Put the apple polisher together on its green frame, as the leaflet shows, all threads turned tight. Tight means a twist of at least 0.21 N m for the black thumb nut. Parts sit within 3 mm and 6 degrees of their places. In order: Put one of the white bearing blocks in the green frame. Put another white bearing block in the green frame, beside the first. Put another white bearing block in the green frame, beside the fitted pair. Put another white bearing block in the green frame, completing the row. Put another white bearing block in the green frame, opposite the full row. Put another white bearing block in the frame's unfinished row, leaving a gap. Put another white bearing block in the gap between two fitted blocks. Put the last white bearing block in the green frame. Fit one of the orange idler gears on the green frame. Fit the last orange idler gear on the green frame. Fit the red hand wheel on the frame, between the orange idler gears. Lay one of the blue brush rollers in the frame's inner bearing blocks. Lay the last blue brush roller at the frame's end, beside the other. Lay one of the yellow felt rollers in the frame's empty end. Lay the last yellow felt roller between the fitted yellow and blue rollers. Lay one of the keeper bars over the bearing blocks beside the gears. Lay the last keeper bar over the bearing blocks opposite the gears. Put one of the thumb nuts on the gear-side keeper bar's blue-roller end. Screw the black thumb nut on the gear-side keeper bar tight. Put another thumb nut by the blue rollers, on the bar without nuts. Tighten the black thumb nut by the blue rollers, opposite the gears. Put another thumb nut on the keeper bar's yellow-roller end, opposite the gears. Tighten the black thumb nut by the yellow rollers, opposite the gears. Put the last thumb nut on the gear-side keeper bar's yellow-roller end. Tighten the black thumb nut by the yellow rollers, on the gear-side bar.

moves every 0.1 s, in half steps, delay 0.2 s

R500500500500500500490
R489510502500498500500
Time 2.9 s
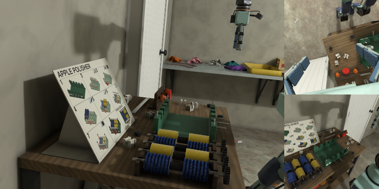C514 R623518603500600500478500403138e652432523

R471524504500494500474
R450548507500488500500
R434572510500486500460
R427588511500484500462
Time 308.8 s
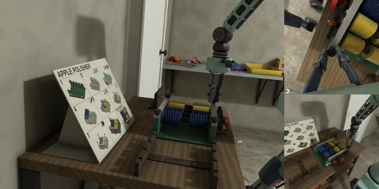C514 R589572555500600500404500472027e632437515

R500500503500616500500
R501500501500618500500
R501500501500616500500
R501500501501616499500
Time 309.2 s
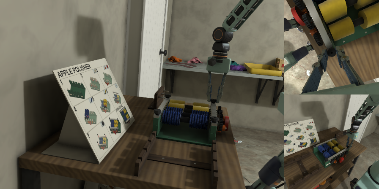C514 R589572555500600499417500556027e629438510

R501500501501616499500
R501498501500616500500
R501498501500614500500
R501498501500614500500
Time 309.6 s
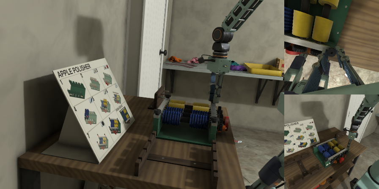C514 R589572555500600500490500599027e625440503

R501498501500616500500
R501498501500616500500e462532448
R501500501500608500510e451548436
R500498500500568500500
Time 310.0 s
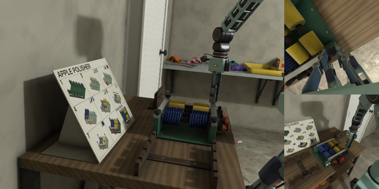C514 R589572555500600500569501573027e618446494

R500498500501524499500e484520476
hold
R500502500499492499500
R501502499500452500500
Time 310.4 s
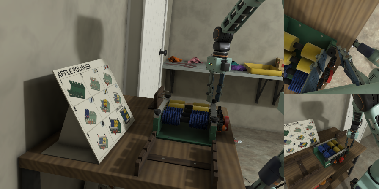C514 R589571555500600500588500548037e614451487

R500502500500408500500
R501500499501390499500
R500500500501386499500
R500500500500386500500
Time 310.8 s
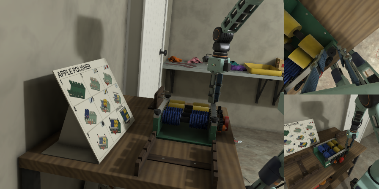C514 R589572555500600500549500587037e618446494

R500498500500386500500
R500498500500388500500
R500500500501386499500
R500500500501386499500
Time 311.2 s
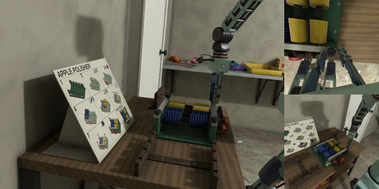C514 R589572555500600500466500594037e625440503

R500500500500386500500
R501500499500386500500
R500500500500386500500
R500500500500388500500
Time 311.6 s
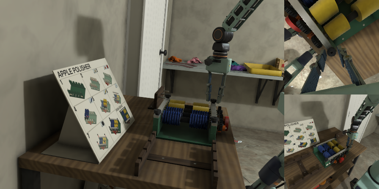C514 R589572555500600500406500535037e630438510

R500500500500386500500
R500500500501386499500
R500500500501386499500
R500500500500388500500
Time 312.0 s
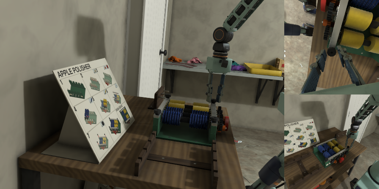C514 R589572555500600500412500452037e633436515

R500500500500388500500
R500500500500386500500
R500500500501384499500
R500500500501386499500e504500507
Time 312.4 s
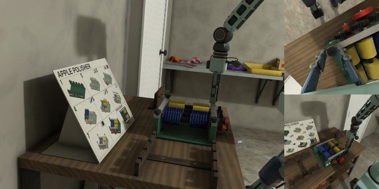C514 R589572555499600500479500402037e635436520

R501500499500388500500
R501500499500388500500
R500500500501394499481
R500500500501434499500
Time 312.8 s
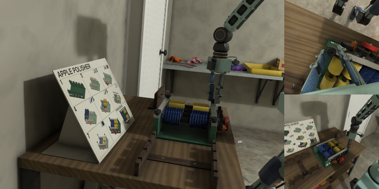C514 R589572555500600500560500420037e637436522

R500500500500476500500
hold
hold
hold
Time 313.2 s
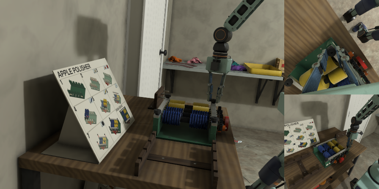C514 R589572555500600500581500441027e637436523

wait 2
R500500500500548500500
R500500500500596500500
R500500500500612500500
R500500500499614501500
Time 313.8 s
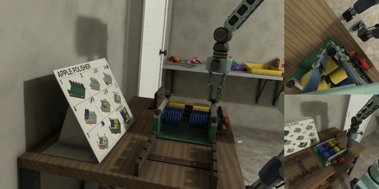C514 R589572555500600500564500424027e637436522

R500500500499616501500
R500500500499614501500
R500500500497614500500
R500500500497614500500
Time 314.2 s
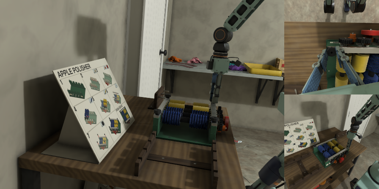C514 R589572555500600500484500401027e635436519

R500500500500614500500e486504478
R500500500500614500500
R500500500500614500500
R500500500500614500500
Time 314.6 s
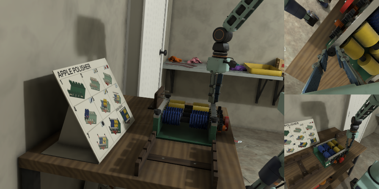C514 R589572555500600500415500448027e632437515

R500500500500612500500
R500500500500614500500
R500500500500614500500e482510468
R500500500500614500500
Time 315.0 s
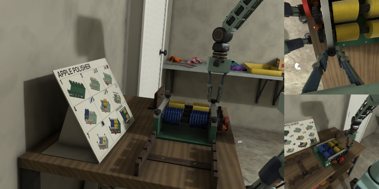C514 R589572555500600500404500530027e629438510

R500500500500614500500
R500500500500614500500
R500500500500614500500
R500500500500616500500e469522456
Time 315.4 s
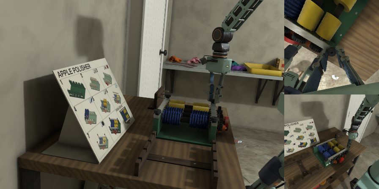C514 R589572555500600500460500592027e624441503

R500500500500614500500
R500500500500612500500
R500500500500614500500
R500500500500606500510e462542448
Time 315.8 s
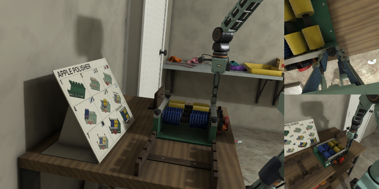C514 R589572555500600499543500590027e618446494

R499500501500566500500
R499500501500524500500
R501500501
R503500500501492499500
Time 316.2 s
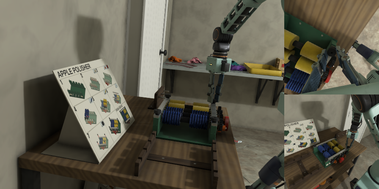C514 R588572555500600499588501548037e613452487

R501500499501452499500
R501500499501408499500
R501500501500390500500
R500500500500386500500
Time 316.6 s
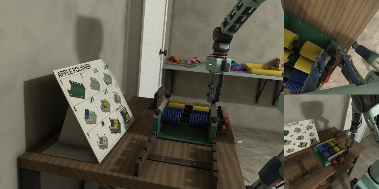C514 R589572555500600500573500568037e616448490

R500500500500384500500
R500500500501388499500
R500500500501388499500
R500500500500386500500
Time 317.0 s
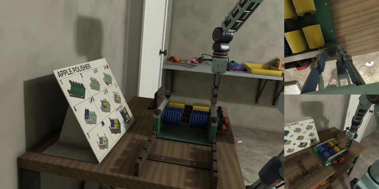C514 R589572555500600500497500600037e623442500

R500500500500386500500
R500500500500388500500
R500500500500386500500
R500500500500386500500
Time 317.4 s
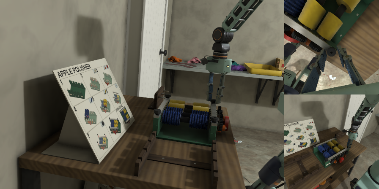C514 R589572555500600500422500563037e628438508

R500500500501386499500e512494519
R500500500501386499500
R500500500500386500500
R501500501500386500500
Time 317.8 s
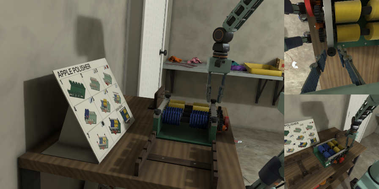C514 R589572555500600501402500482037e631437513

R500500500500386500500
R500500497501386499500
R500500500501386499500
R500500500500388500500
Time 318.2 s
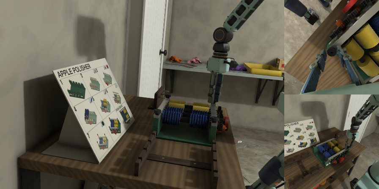C514 R589572555499600500449500414037e634436518

R500500500500386500500
R500500500501386499500
R500500500501386499500
R500500500500396500481
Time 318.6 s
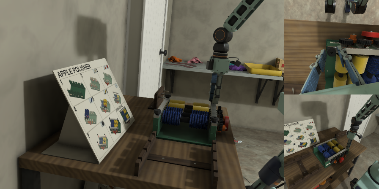C514 R589572555500600500532500405037e636436522

R500500500500434500500
R500500500500474500500
hold
hold
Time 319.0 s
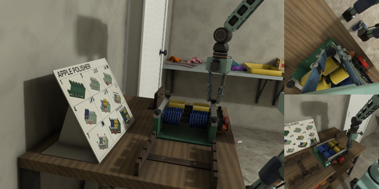C514 R589572555500600500581500441027e637436524

hold
hold
hold
R500500500500546500500e494502487
R500500500500590500500
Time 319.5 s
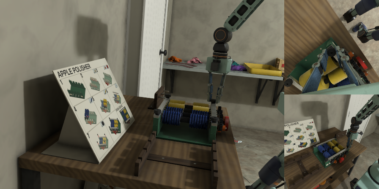C514 R589572555500600500581500441026e637436524

R500500500500606500500
R500500500499606501500
R500500500499604501500
R500500500499604501500
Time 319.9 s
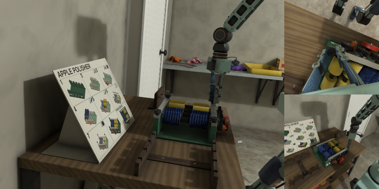C514 R589572555500600500522500402026e636436520

R500500500499604499500
R500500500497606500500
R500500500499606501500
R500500500500606500500
